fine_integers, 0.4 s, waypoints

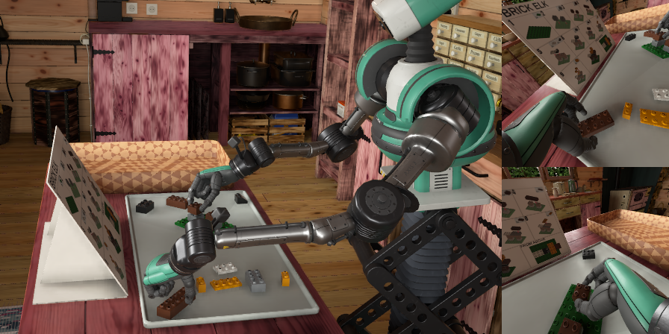R 561 -117 58, 43 48 -76, 74 -67 0, 16, tips 15 25 124, 15 65 125, 7 45 63, -10 43 56, -22 42 51. L 598 328 41, -18 -30 -94, -85 53 -1, 28, tips 15 -17 124, 15 -77 125, 6 -43 74, -10 -40 66, -22 -39 59. Base. Camera 556 1507 711, -8 -95 -32, -100 7 4
56060,-11652,5752,-24773,-11014,-9023,1560,1529,2454,12420,1487,6504,12542,687,4523,6255,-995,4332,5569,-2170,4152,5114,59800,32811,4063,13736,-24681,2527,2825,1531,-1696,12433,1503,-7698,12521,629,-4343,7446,-980,-4030,6576,-2175,-3929,5926,0,0,0

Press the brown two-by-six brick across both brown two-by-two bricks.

56004,-11601,4652,-24772,-11009,-9030,53,1739,4806,11722,1852,4216,11744,686,4526,6247,-1008,4362,5542,-2107,4076,5138,59492,32371,2940,13735,-24672,2520,1797,1538,-2433,12437,1511,-6944,12522,629,-4392,7418,-981,-4045,6573,-2157,-3931,5937,41,5,-4
